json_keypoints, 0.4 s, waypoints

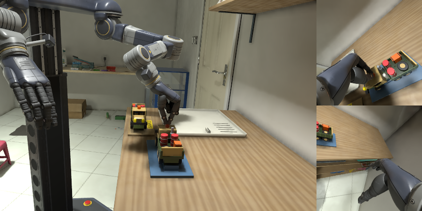R 398 -289 203, 0 0 -100, 100 0 0, 96, tips 15 -12 123, 21 106 124, 4 106 125, -13 107 122, -28 104 102. L 508 100 124, 1 0 -100, -74 -68 -1, 0, tips 14 -40 125, 17 -50 125, 6 -44 69, -10 -41 62, -21 -40 56. Base. Camera 928 -538 387, -57 78 -27, 80 60 6
{"right": {"points": [398.2, -289.1, 322.7, 340.0, -288.6, 202.8, 456.0, -288.6, 202.6], "thumb": [14.9, -12.0, 123.1], "index": [21.1, 105.6, 124.2], "middle": [3.9, 106.3, 125.3], "ring": [-12.6, 106.7, 121.6], "little": [-28.2, 104.4, 102.2]}, "left": {"points": [506.5, 99.9, 244.1, 500.3, 93.0, 124.0, 515.0, 106.5, 124.1], "thumb": [14.0, -39.9, 124.7], "index": [16.7, -50.4, 125.3], "middle": [6.1, -43.7, 69.1], "ring": [-9.7, -40.9, 61.6], "little": [-21.2, -40.2, 55.6]}, "base": [0.0, 0.0, 0.000]}

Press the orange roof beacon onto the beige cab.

{"right": {"points": [400.8, -288.3, 322.5, 342.4, -288.1, 202.7, 458.4, -288.0, 202.3]}, "left": {"points": [507.5, 100.6, 250.6, 499.6, 93.6, 130.6, 514.7, 107.4, 130.6], "thumb": [15.9, -48.7, 122.3], "index": [18.0, -42.2, 122.9], "middle": [6.0, -43.7, 69.0], "ring": [-9.9, -40.5, 61.7], "little": [-21.0, -40.2, 55.8]}}
